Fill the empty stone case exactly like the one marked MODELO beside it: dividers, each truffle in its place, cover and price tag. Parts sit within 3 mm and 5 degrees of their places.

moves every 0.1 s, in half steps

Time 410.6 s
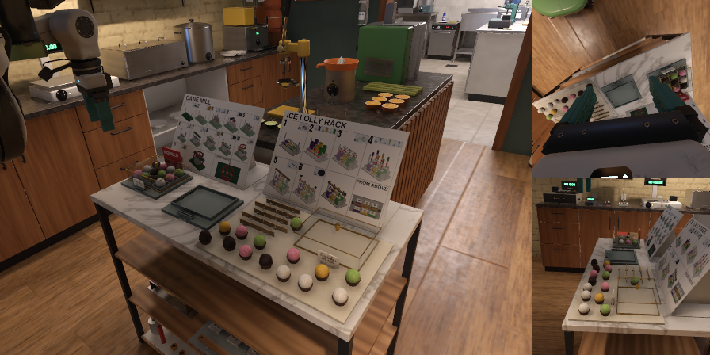C528 R389571468500600500437500578094e344522399

hold
B503503500
B510509500
B520517500
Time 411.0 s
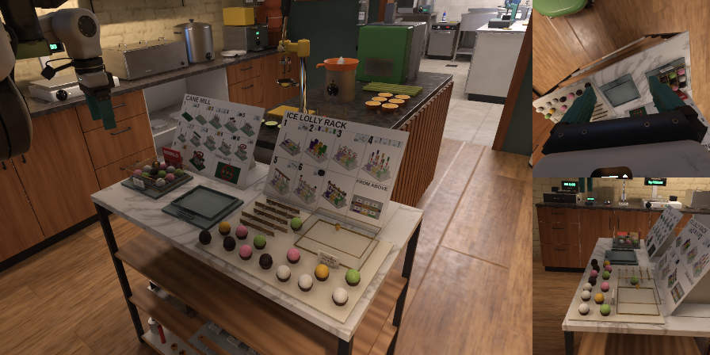C528 R390570471500600500437500578094e344522402

B527524500
B531528500
B533530500
B531528500
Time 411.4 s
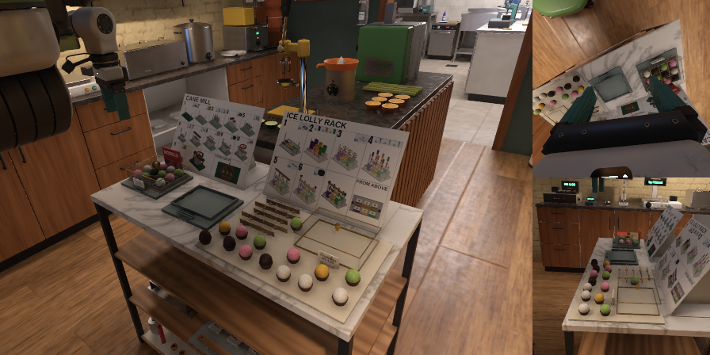C528 R393571490500600500437500578094e347522419

B525522500
B516515500
R500498497 B508507500
hold
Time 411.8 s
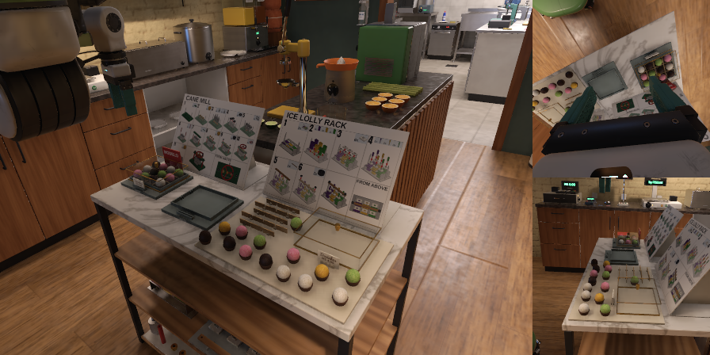C528 R394571497500600500437500578094e349522429

hold
hold
hold
hold
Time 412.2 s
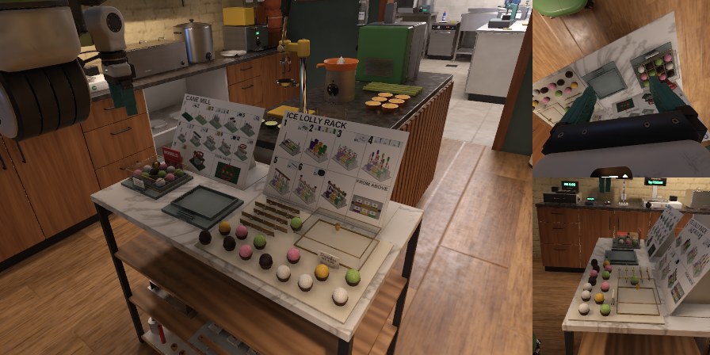C528 R394571498500600500437500578094e349522429

R526516492500510500460
R553534483500522500460
R580550477500532500460
R594560472500538500500e527534526
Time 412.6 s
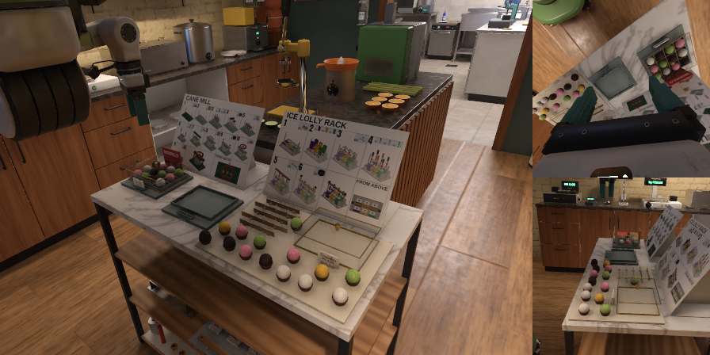C528 R407579494500600500452500588088e351527432

R604568468500542500460e533534532
R606566470500542500460e543536537
R604566468500542500460e545538537
R604564468500542500463e552532539
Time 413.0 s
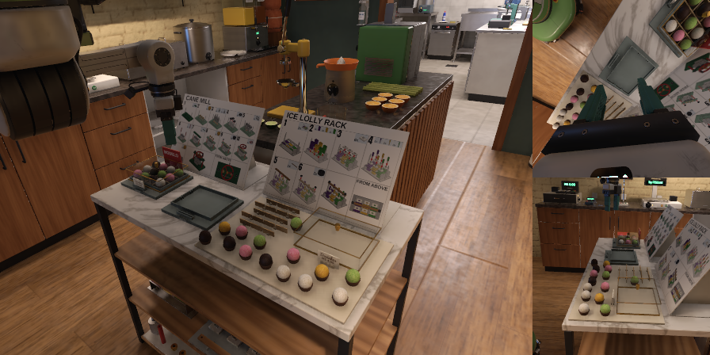C528 R429593487500600500481500598052e360534439

R606570467500542500500e558538539
R606566470500542500500e562536538
R606566470501544499500e569538536
R604566468499544499500e577538535
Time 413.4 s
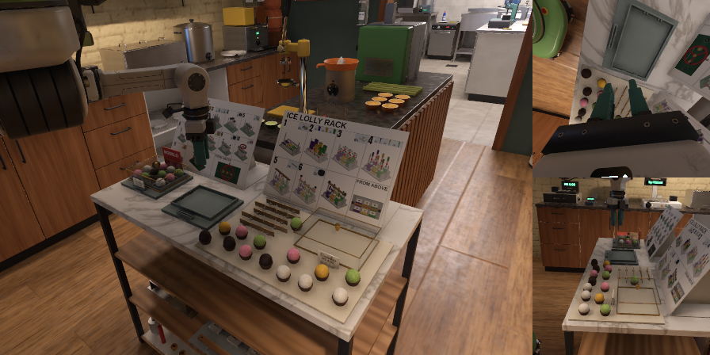C528 R451608480500600500513500599028e373542447

R604566468499542499500e580534533
R604566468501542499500
R606566470501542499500
R603566470500542500500
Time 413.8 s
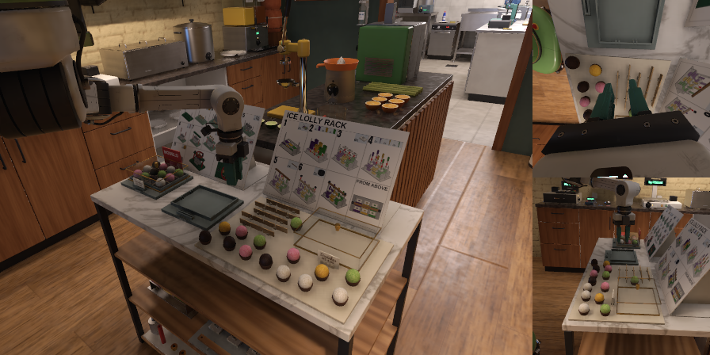C528 R471620474500600500539500592028e392549453

R592564472500538500500
R577558477501532499500
R551544485501522499500
R530532491501514499500
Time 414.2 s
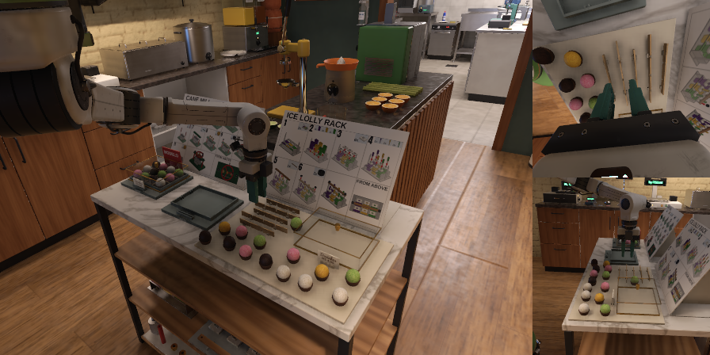C528 R487633469499600500561500579028e408556455

R510516496
hold
R500498500
hold
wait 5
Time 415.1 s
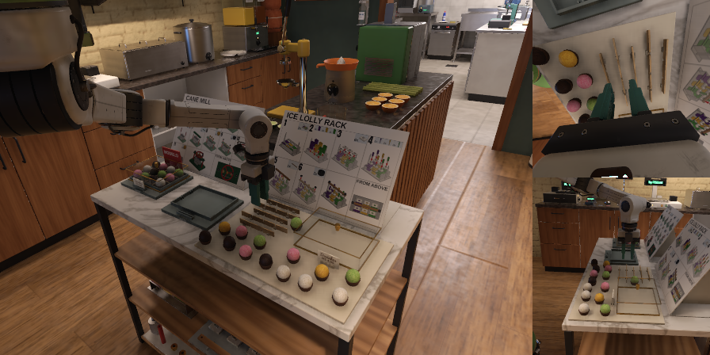C528 R488634468500600500562500579028e409557454

hold
R499498501
hold
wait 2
R504528496e511510498
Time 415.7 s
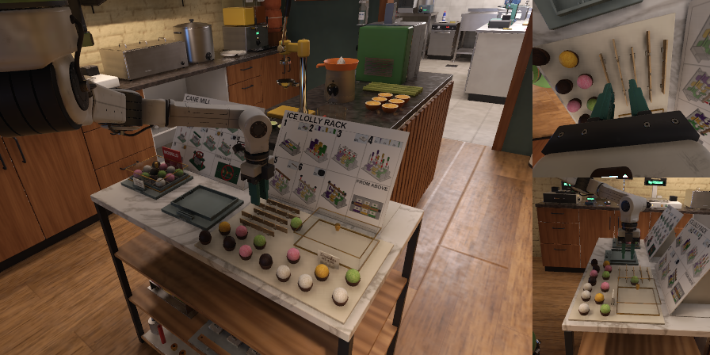C528 R488634469500600500562500579028e409557454

R509558492e517524492
R509574489500498500500e520536487
R506570495e519536485
R503554497
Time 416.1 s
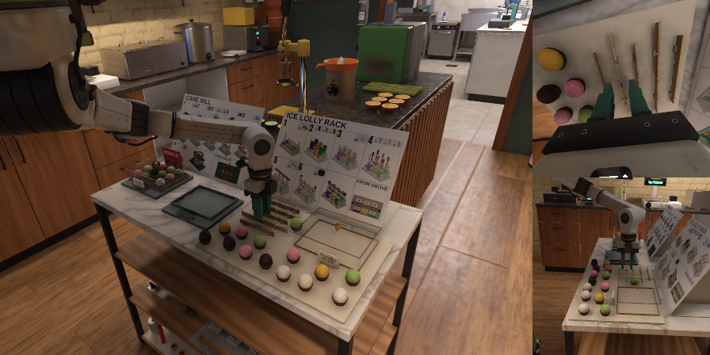C528 R490648467500600500561500579028e413563452

R501534499500500500500
hold
R499504499
hold
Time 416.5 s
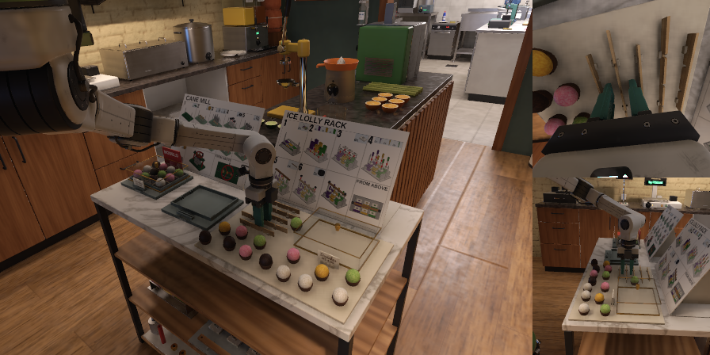C528 R490653467500600500561500579028e414566451

R500500500500500500472
hold
hold
hold
hold
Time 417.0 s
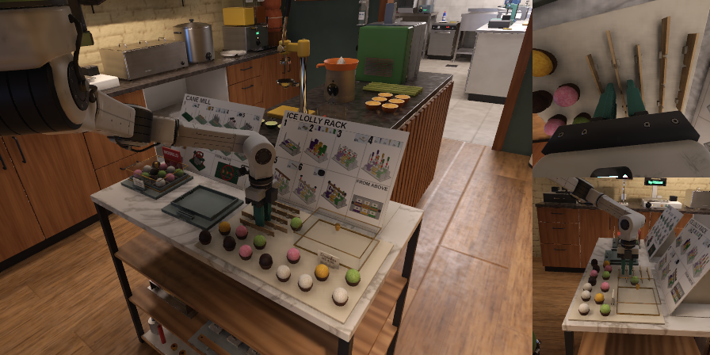C528 R490653467500600500561500579018e414566451

hold
hold
hold
hold
hold
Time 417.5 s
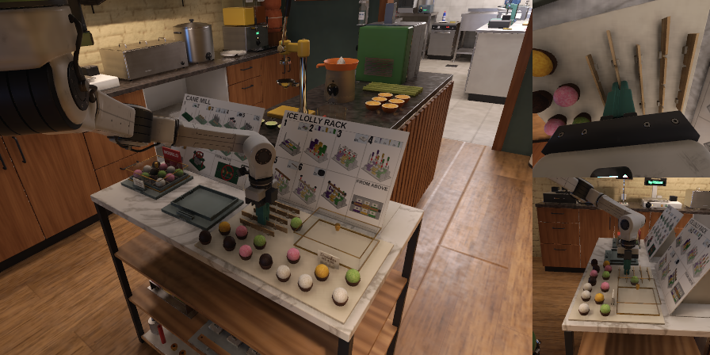C528 R490653467500600500561500579002e414566451

R500488500
R497474500
R491450505
R480434516
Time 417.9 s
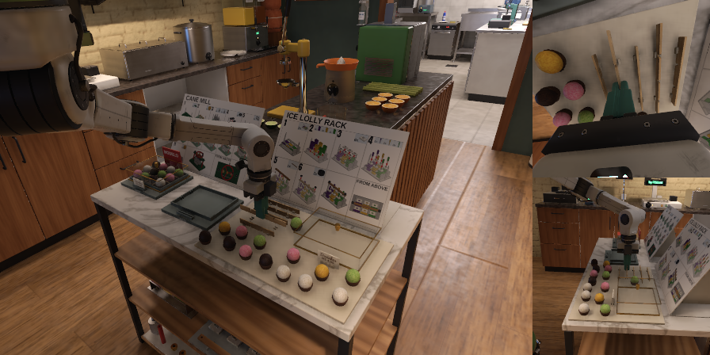C528 R489645468500600500561500579002e412563452

R446446542503498497500e445466508
R413472568504498496500e422474499
R395490581504498496500e415484489
R392498584506498497500e426490485
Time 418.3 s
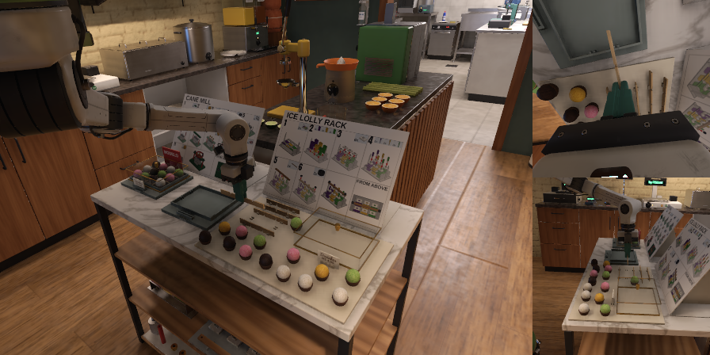C528 R471640482502600503560496580002e398558452

R392500584507498496500e430492481
R392504581507496496500e437496479
R403512574e454502480
R417522564504498499500e471510483
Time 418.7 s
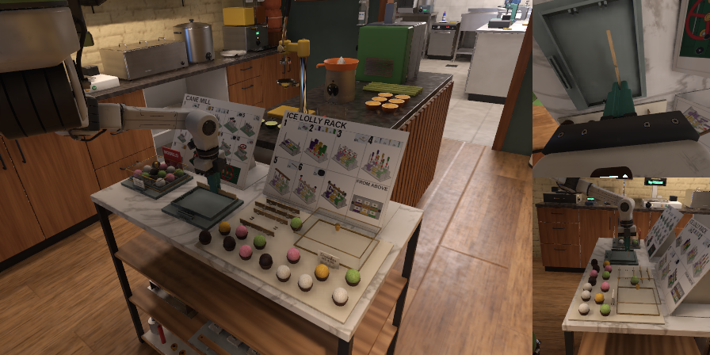C528 R450641499505600507558492581002e385557448

R446528542504500499500e485512487
R472530520e497514491
R491518508501500499500
hold
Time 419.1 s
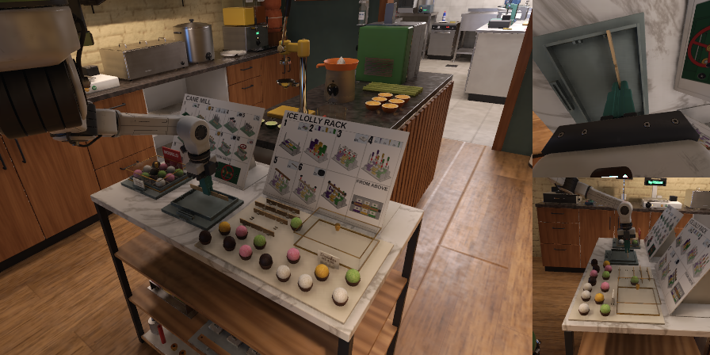C528 R444646504506599509558490581002e383560446

hold
hold
hold
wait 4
R500504497503500503500
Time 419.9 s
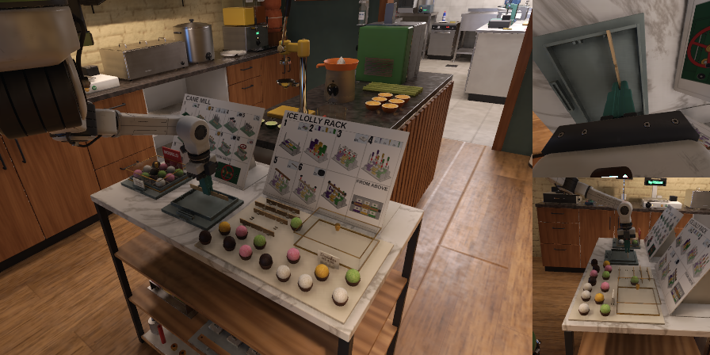C528 R444646504506599509558489581002e383560446

R502508496503498506500
R502510496
R501506499
R501504499
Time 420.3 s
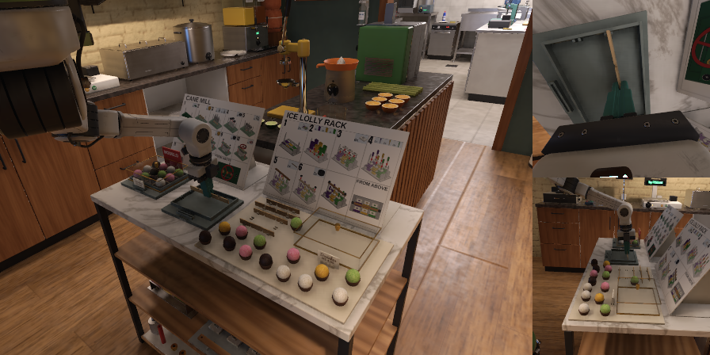C528 R444648503503599510557490581002e384560446

R506502497
R504504496500500497500
R503506497499500496500
R500506497
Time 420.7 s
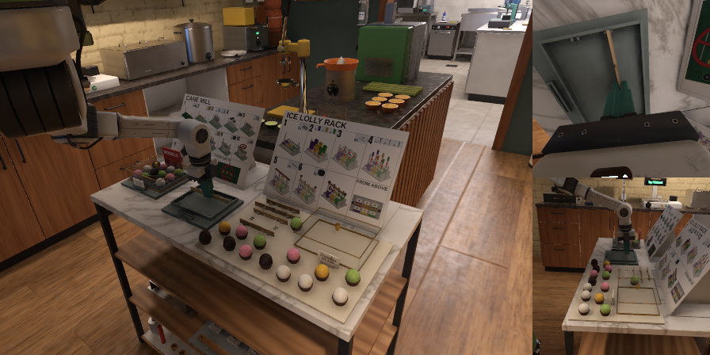C528 R445649503506599509557489581002e384561446

R497504497
R496502496
R496502493499502501500
R496502493
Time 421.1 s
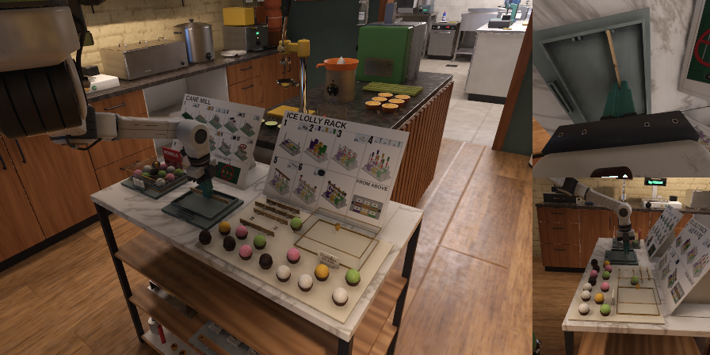C528 R444649502506599509558489581002e383561445

R496502493
R499504496497500503500
R500504497491500505500
R501506499490500507500
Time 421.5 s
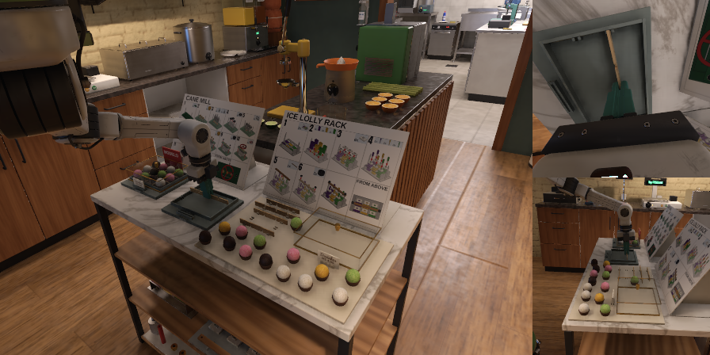C528 R444649502504600506558493581002e385561446

R501508499491500508500
R500508500493500507500
R500508500493500504500
hold
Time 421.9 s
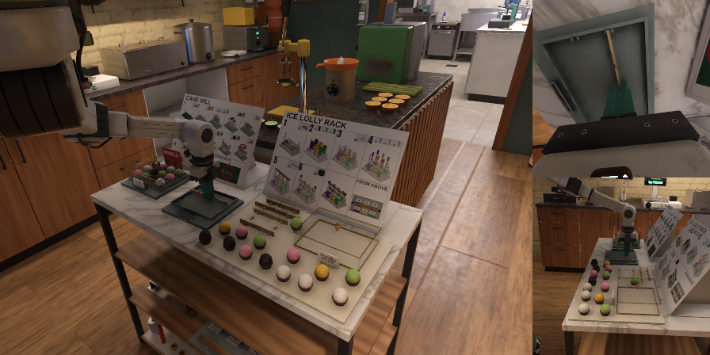C528 R444651502500600500558500582002e390562448

R500500500499500501500
hold
hold
R500502500
R500504500500500500510
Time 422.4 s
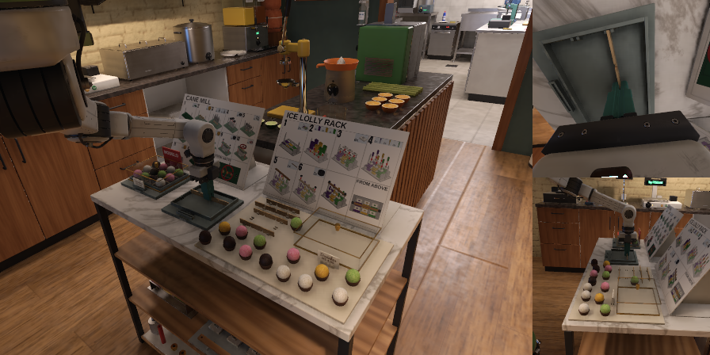C528 R444651503500600500558500582002e390562448

R500504500
hold
hold
hold
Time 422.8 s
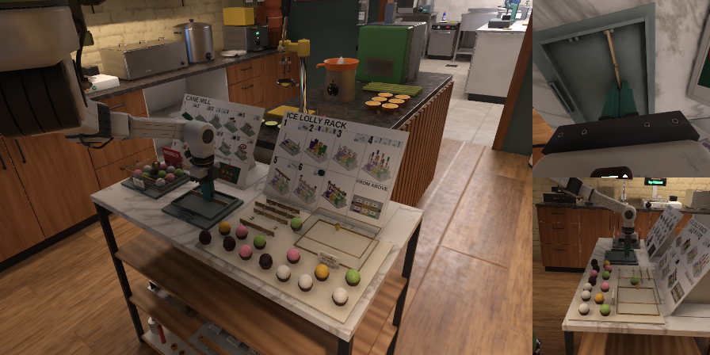C528 R444652503500600500558500582010e391562448

hold
hold
hold
R501486499
R504470499500500500516
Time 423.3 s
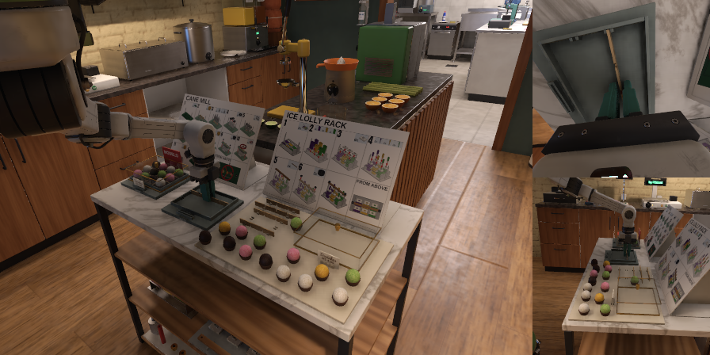C528 R444651502500600500558500582012e390562448

R519456494
R542452486e505472514
R577464472500502500500e529478519
R603480461e553490522
